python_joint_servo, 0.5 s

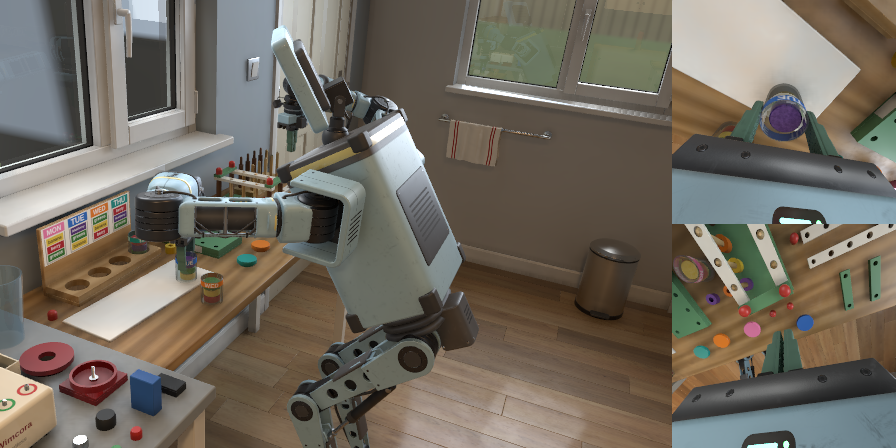R joints 156 71 -104 110 -73 103 -130, 438 -390 255, 0 0 -100, -17 -99 0, 3. L joints 125 42 -101 113 -91 80 -94, 471 173 63, 0 0 -100, 27 -96 0, 57. Torso joints 340. Base. Camera -396 1418 832, 31 -87 -39, -92 -37 9
right.servo_j([2.728, 1.240, -1.821, 1.920, -1.276, 1.805, -2.277])
right.gripper.move(0.003)
left.servo_j([2.181, 0.727, -1.766, 1.969, -1.592, 1.405, -1.634])
left.gripper.move(0.057)
torso.move(0.340)
base.move(0.000, 0.000, 0.000)

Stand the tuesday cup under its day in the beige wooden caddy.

right.gripper.move(0.006)
left.servo_j([2.213, 0.734, -1.739, 1.966, -1.550, 1.441, -1.648])
left.gripper.move(0.053)
